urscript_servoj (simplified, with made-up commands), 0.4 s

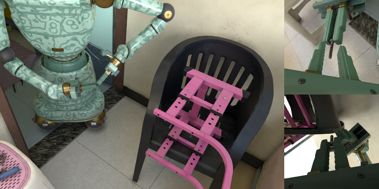R joints 30 7 -73 68 -45 49 29, 290 182 567, -9 99 12, -99 -10 5, 11. L joints 12 81 -71 130 -63 -18 -125, 281 213 581, 41 -64 -64, -85 -1 -53, 23. Torso joints 123. Camera 1250 246 1389, -72 15 -67, 12 99 10
right: servoj([0.5288, 0.1168, -1.2680, 1.1845, -0.7834, 0.8546, 0.5137])
right: rq_move(231)
left: servoj([0.2178, 1.4116, -1.2338, 2.2763, -1.0971, -0.3190, -2.1730])
left: rq_move(201)
set_torso([0.123])

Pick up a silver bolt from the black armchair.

right: servoj([0.5129, 0.1593, -1.2503, 1.2241, -0.7895, 0.8575, 0.4697])
right: rq_move(237)
left: servoj([0.1466, 1.4339, -1.1971, 2.2526, -1.1294, -0.4879, -1.8831])
left: rq_move(189)
